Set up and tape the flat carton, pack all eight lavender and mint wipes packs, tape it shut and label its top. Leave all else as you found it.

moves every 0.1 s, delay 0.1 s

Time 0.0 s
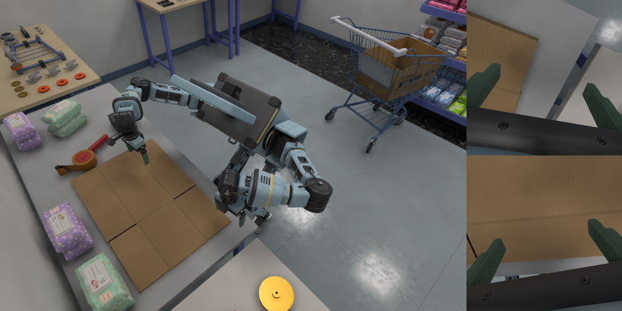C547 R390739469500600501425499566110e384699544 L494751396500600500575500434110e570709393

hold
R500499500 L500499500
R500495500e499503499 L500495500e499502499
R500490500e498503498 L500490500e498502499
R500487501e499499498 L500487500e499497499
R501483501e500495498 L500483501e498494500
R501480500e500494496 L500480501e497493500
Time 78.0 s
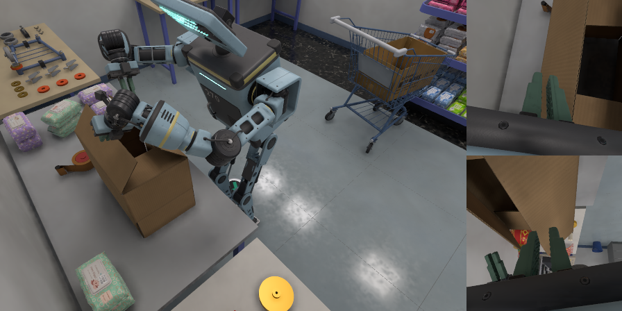C547 R397659476533573440575519564036e370667567 L396659416441580514572543554029e491657403

R458506505488495470540 L553500477467505501537
R452511505486495468540 L557502476465506499500
R462509505488497475540 L558501476465505496509e549491482
R482504502494499488538 L559502476465505494500e548490486
L561500476465505492500e546491490
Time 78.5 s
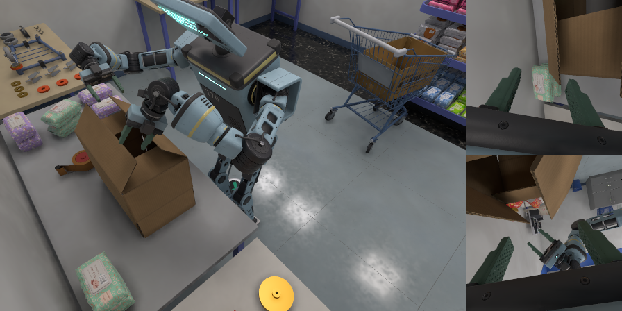C547 R380663478561541432575500567101e373682575 L424660404443577472577562514060e517654391

L561501476466504489500e545492493
R501501500 L561500476466502487500e544492496
L560500477466502486500e545496498
L546499482474501488500e534498500
L522499492489500494500
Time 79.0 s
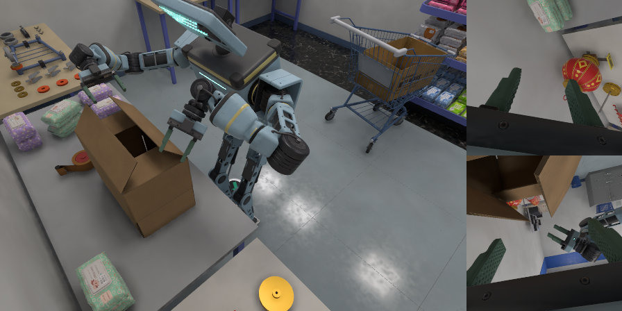C547 R380663478560541432575500567110e373682575 L455659392455559432588541477060e541651389

L505500498498500498500
L499501500500500499500
hold
hold
B500498499
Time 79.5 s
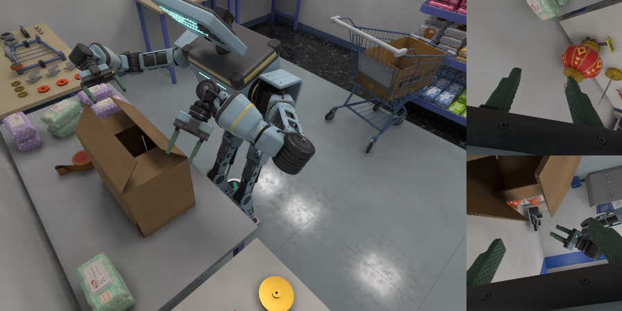C547 R380663478560542432575500567110e373682575 L457659392457558431589539477060e541651389

B500495499
B499493498
B499492497
B499490497
B499487497
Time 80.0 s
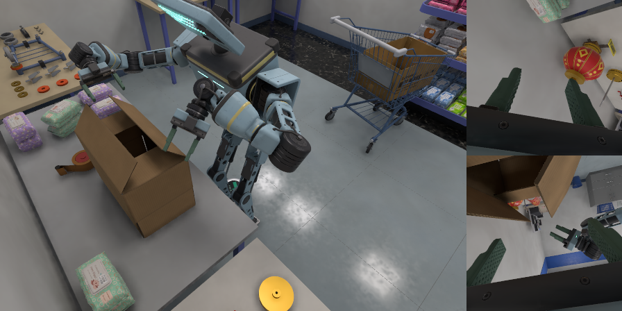C547 R377663483560542431575500566110e371682579 L453659396456558432589539476060e538651392

B499485496
B499483495
B499481494
B498479494
B498478493
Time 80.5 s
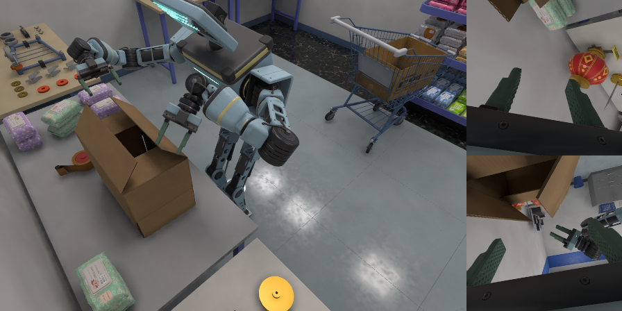C547 R371663492558542430576500564110e366682589 L445659404455558432588539474060e529651399

B498476493
B498474492
B497473492
B497471491
B497470491
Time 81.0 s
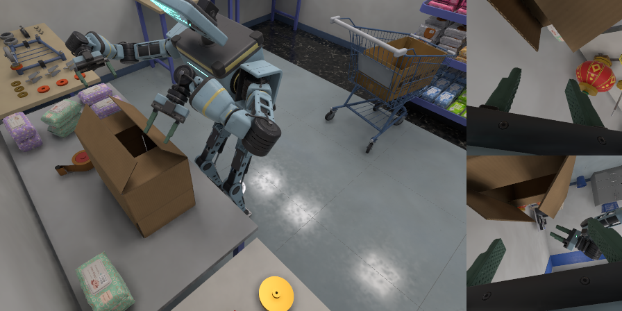C547 R361663508556542429578500562110e359682605 L432659418453558434588539472060e517651410

B498468491
B498467490
B497466490
B496465490
B497464489
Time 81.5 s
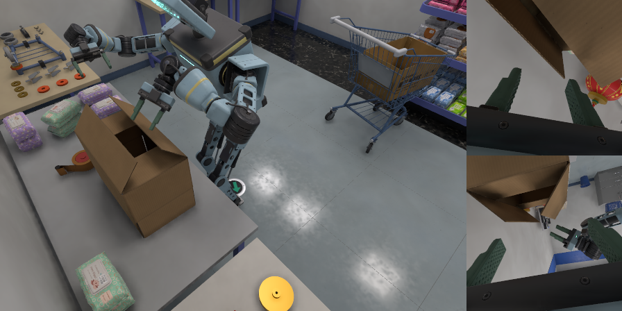C547 R350663528554542427581500559110e352682625 L417659435450558436586539468060e501651424

B497463489
B497462489
B496461489
B496461488
B496460488
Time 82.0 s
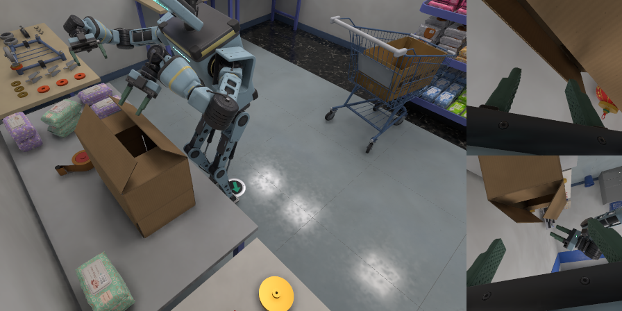C547 R338663552550542424583500555110e344682649 L401659456447558438585539465060e485651442

L500500500 B497460488
B497460488
B497460488
B496460488
B496460488
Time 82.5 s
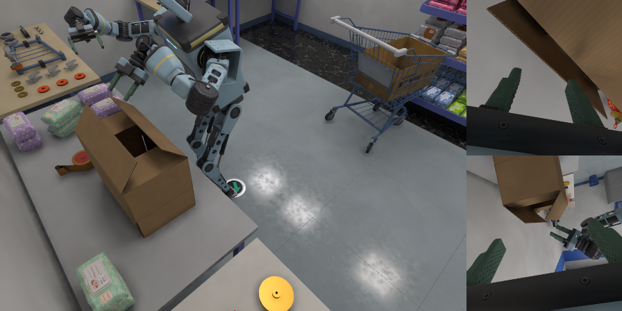C547 R325663580546542422586500551110e336682674 L383659481444558441583539460060e467651460

B496461488
B497461489
B497461489
B497462489
B496463489
